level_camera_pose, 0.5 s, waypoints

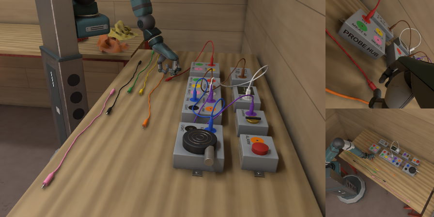R 24 460 1185, -7 99 -12, 87 0 -50, 8, tips 18 31 106, 18 63 108, 6 44 74. Base. Camera 481, 0 46 89, 100 0 0
R506615546493599488587500450008t500500500i500500500m500500500 B500500500

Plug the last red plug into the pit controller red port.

R507622546493599488587500450004t500502499i500498499m500500499
